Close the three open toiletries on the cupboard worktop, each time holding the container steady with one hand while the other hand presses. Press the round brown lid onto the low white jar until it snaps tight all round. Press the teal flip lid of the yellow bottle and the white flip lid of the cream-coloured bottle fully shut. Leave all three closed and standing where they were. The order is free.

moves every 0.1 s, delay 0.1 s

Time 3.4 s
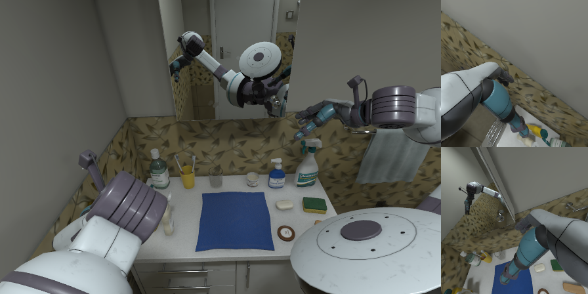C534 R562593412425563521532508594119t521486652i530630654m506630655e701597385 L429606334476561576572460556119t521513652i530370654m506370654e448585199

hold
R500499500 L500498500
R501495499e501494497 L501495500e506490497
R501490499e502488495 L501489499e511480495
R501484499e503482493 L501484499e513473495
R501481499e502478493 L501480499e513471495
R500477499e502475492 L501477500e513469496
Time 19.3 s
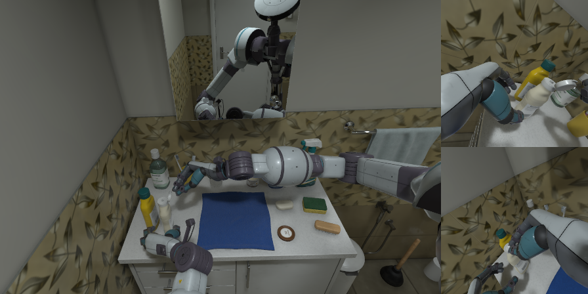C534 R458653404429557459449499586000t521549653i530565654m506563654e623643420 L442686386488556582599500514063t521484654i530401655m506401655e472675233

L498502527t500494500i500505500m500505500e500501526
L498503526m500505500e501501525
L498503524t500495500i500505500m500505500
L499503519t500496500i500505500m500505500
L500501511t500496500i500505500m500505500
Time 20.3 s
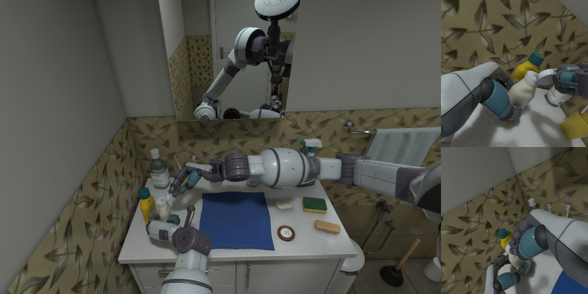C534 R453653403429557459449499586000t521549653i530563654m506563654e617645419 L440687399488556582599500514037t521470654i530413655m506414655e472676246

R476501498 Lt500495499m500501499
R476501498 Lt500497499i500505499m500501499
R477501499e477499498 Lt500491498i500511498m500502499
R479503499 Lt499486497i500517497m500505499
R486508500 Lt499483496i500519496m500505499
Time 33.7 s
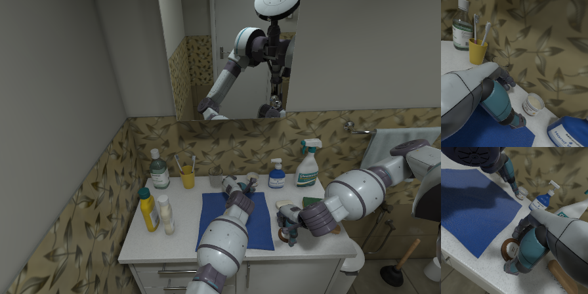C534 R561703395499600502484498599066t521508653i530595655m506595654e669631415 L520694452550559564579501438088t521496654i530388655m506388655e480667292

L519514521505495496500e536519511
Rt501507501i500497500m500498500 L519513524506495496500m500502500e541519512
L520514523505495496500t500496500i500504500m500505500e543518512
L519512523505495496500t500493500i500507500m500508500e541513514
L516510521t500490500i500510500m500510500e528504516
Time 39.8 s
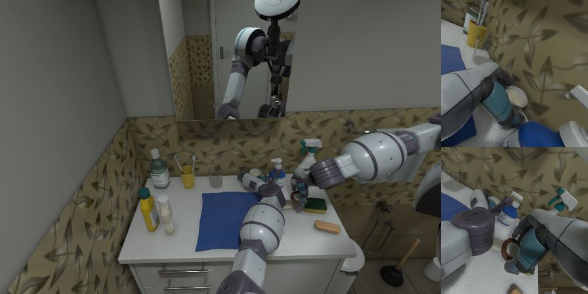C534 R577680423499600503501497600065t521509653i530595655m506594655e688601415 L538702477527547584595500470079t521492653i530392655m506392655e510667317

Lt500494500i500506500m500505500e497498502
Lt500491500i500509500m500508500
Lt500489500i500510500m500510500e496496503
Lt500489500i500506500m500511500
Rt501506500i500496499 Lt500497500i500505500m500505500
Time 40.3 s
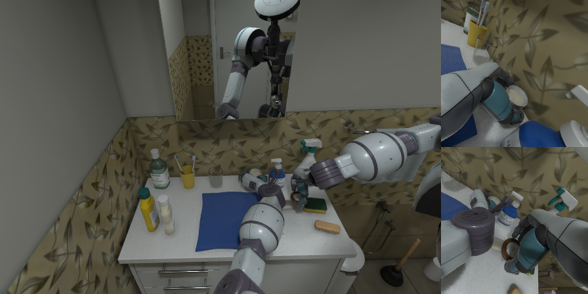C534 R577680423499600504501496600065t521509653i530595655m506594655e688601415 L538702477527547584595500470058t521481653i530403655m506402655e509666318

Lt500502500i500501500m500501500
Lt500497500i500503500m500501499
Lt501491499i499504499m500503499
Lt501488499i499506499
hold
Lt500488499i500508499m500506499e498497503
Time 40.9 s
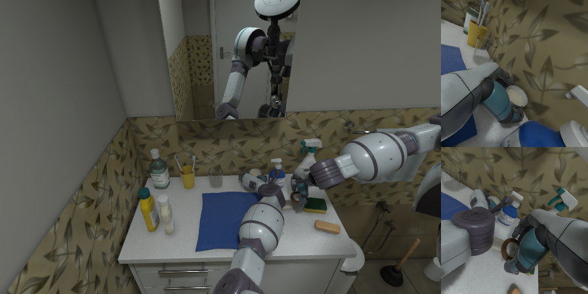C534 R577680422499600503501497600065t521509653i530595655m506594655e688601415 L538702477527547584595500470056t522481653i530405654m506403655e509666318

Le495494504
Le493493505
L500501500e493493505
Le494493505
Le494493505
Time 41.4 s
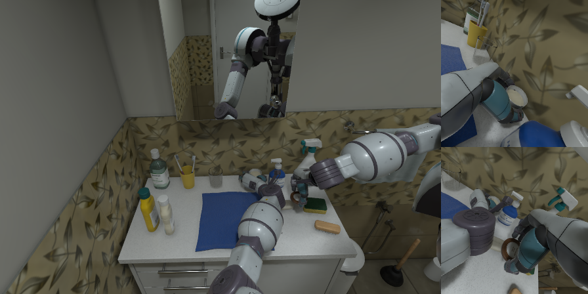C534 R577680422499600503501497600065t521509653i530595655m506594655e688601415 L538702477527547584595500470056t521481653i530406654m506404654e506663320

hold
hold
hold
L497500494500502500500
L495500488500504500500t500490499i500506500m500504500
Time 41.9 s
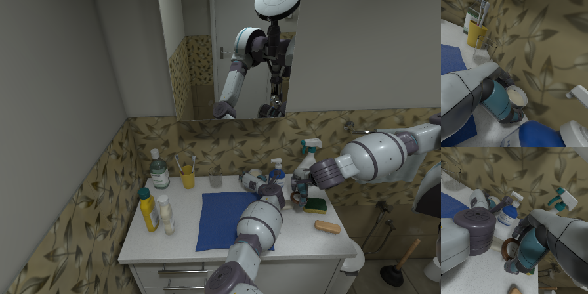C534 R577680422499600503501497600065t521509653i530595655m506594655e688601415 L538702476528547584595500469056t521481653i530406654m506404654e504662319

L492501485500505500500t500491499i500505500
L494500486500506500500e477499488
L494501489500507500500t500492499m500504499
L495501492500507500500
L496500493500507500500i500505499
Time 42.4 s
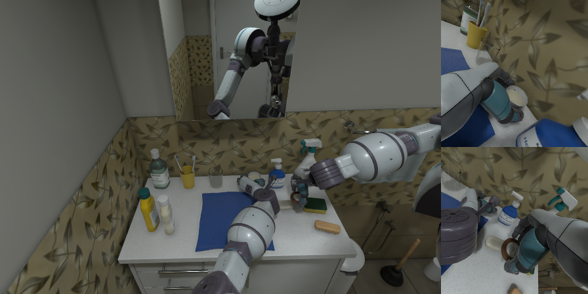C534 R577680422499600504501497600065t521509653i530595655m506594655e688601415 L535702470536547581591500459056t521481653i530406655m506404655e494662313

L496500492500507500500t500492499m500503499
L496500492500507500500
L495500493500507500500
L496500493500506500500i500504500
L497500494500506500500
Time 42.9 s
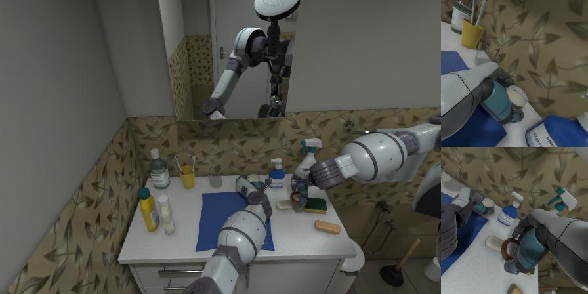C534 R577680422499600503501497600065t521509653i530595655m506594655e688601415 L534702466545547576586500449056t522481653i530406654m506404655e486660309

L498500496
hold
hold
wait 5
R490494509502499500500 L501500501
R478488519503498501500
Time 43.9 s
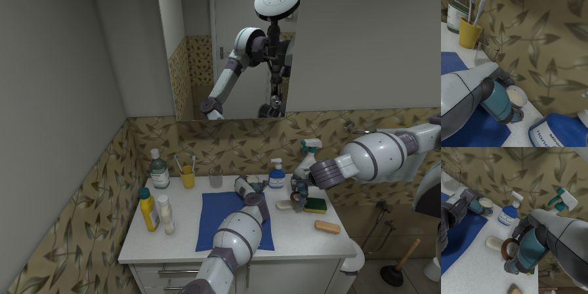C534 R577680423499600504501496600065t521509653i530595655m506594655e687602415 L533702465547547575584500446056t521481653i530406655m506404655e484659308

R467483529505498501500
R461480534506498501500 L499500500
R459480536506499501500
R458482538506500502500e466516515
R459487539505503502500
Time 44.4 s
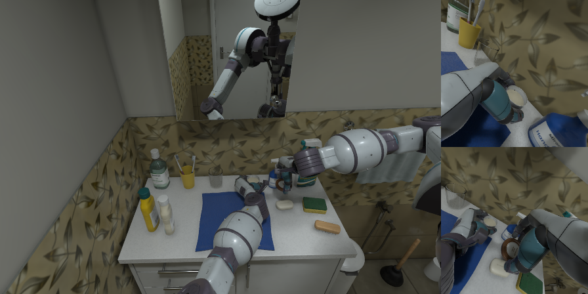C534 R559671438497599512498488599065t521509653i530595655m506594655e673611421 L533702465547547575584500446056t521481653i530406655m506404655e484660308

R460491540504506501500
R464501539501511501500
R469511537498515501500
R478519531495518501500e457520507
R486522524494519500500e462517505
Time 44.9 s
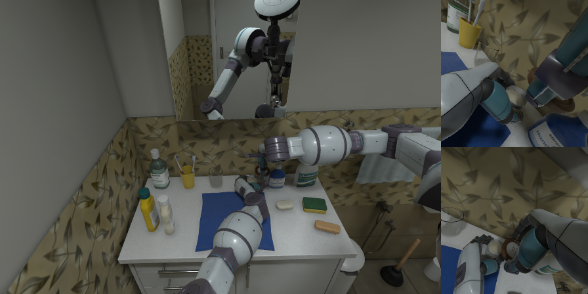C534 R540671457498599513515488598065t521509653i530595655m506594655e650622426 L533702465547547575584500447056t521481653i530406655m506403655e484659308

R491524520494520500500e466517502
R492526518495518500500e469518500
R493526514496514500500e477515499
R496526509498508500500
R499517504
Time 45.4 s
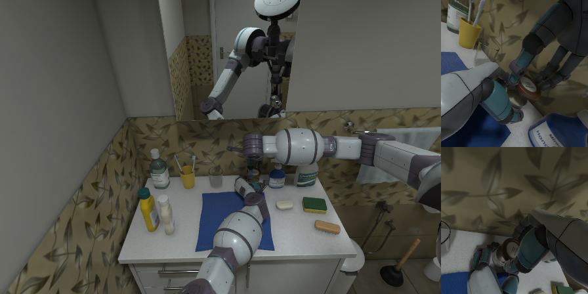C534 R535684466501600503543497590065t521509653i530595655m506594655e637629426 L533702465547547575584500446056t521481653i530406655m506403655e484660308

hold
hold
R500500499500501500500
hold
R500500500500500500500
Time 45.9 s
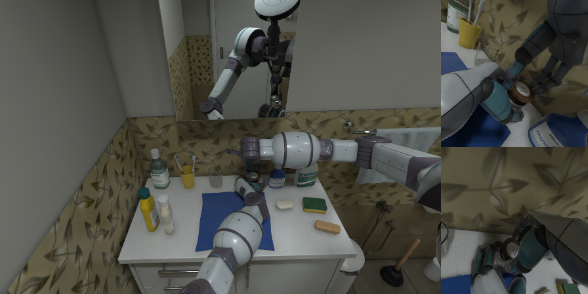C534 R535687466501600503545497589065t521509653i530595655m506594655e636630426 L533702465547547575584500446056t521481653i530406655m506403655e484660308

hold
hold
hold
hold
R499504500
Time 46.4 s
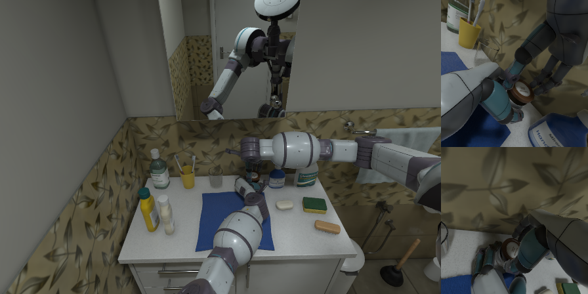C534 R535687466501600503545497589065t521509653i530595655m506594655e637630426 L534702465547547575584500446056t521481653i530406655m506403655e484660308

R499508500
R500510500
R500508501
hold
R500502500
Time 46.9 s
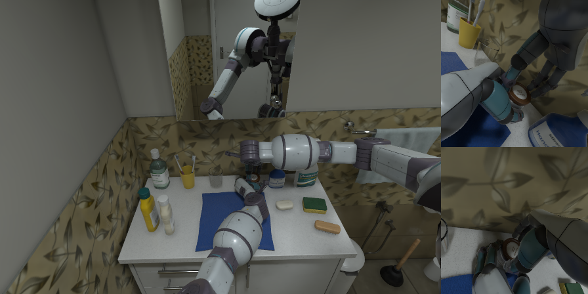C534 R535690466501600503545497589065t521509653i530595655m506594655e636632425 L533702465547547575584500446056t521481653i530406655m506403655e484660308

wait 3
R500501500
R500502500
R500503500
R500504500
R500505499
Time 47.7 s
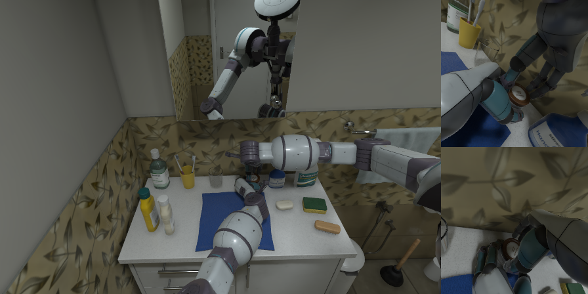C534 R535691466501600503545497589064t521510653i530594654m506594655e636632425 L533702465547547575584500446056t521481653i530406655m506403655e484660308

R500505500t500506500i500497500m500497499
hold
Ri500498500
hold
hold
hold
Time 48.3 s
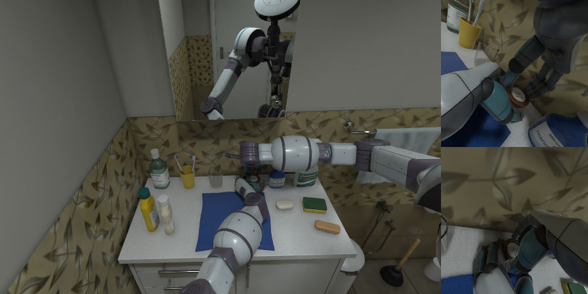C534 R535692466501600504545497589062t521510653i530592654m505593654e636632425 L534702465547547575584500446056t521481653i530405655m506403655e484660308

R499503499
R498502499
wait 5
R499503499
hold
hold
R499501499
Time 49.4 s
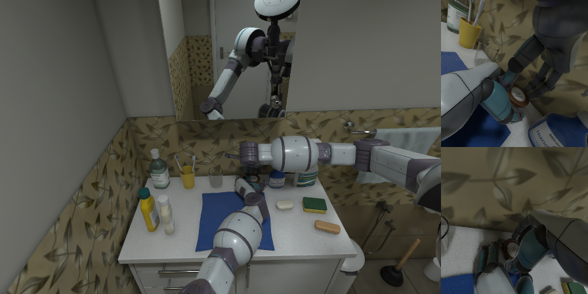C534 R534692466501600504545496589062t521511653i530592654m505594654e636633425 L533702465547547575584500446056t521481653i530405655m506403655e484660308

R499500499
hold
R499501498
R499502498
R499503498
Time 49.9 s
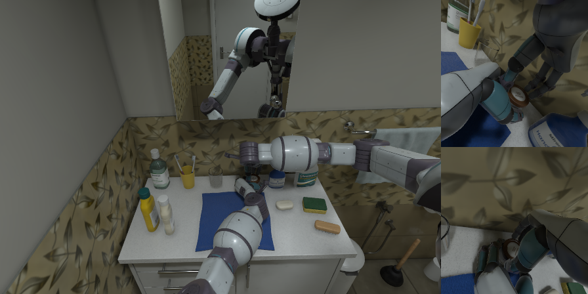C534 R534692466501600504545496589061t521512653i530592654m505594654e636633425 L533702465547547575584500446056t521481653i530405655m506403655e484660308

R499504499
hold
R499504499
hold
hold
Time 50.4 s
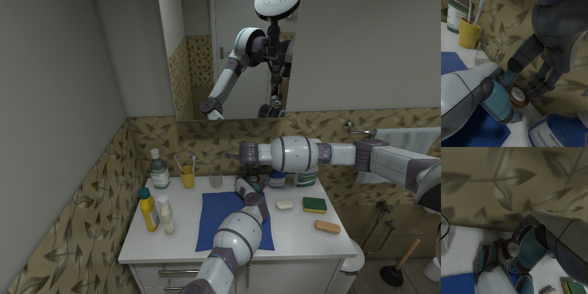C534 R534692466501600504545496589061t521512653i530592654m505594654e635633425 L533702465547547575584500446056t521481653i530405655m506403655e484660308

hold
hold
R499502499t500502500i500499500m500499500
R500501499t501500500i500499500m500499500
R500501498t500499500i500501500m500501500
R500501498t500499500
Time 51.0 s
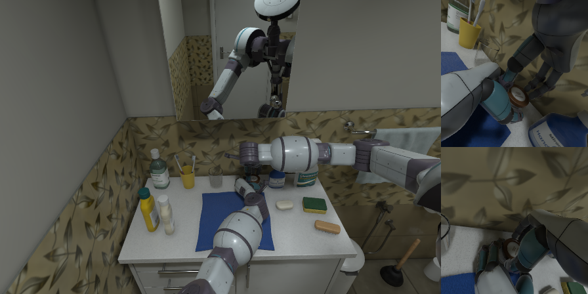C534 R534692466501600504545496589062t521511653i530593654m505595654e636633425 L533702465547547575584500446056t521481653i530405655m506403655e484660308

Rt500499500i500501500m500501500
R500499498t500498500i500501500m500501500
R500495498t500495500i500505500m500505500
R500491498t500505500i500499500m501500500
R500489499t500508500i500495500m501500500e501493502
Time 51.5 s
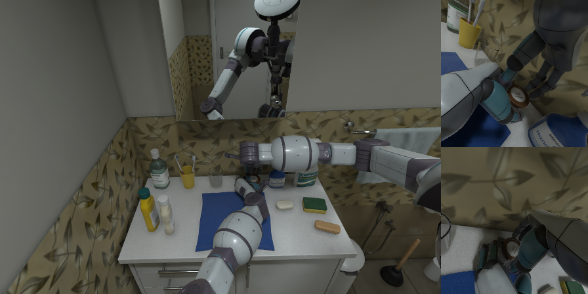C534 R534690465501600503545497589069t521509653i530596655m505599654e636632425 L533702465547547575584500446056t521481653i530405655m506403655e484660308

R500491499t500508500i500495500m501500500
R500494499t500506500i500495500m500501500
Rt500505500i500495500
Rt500505500
Rt500504500i500495500
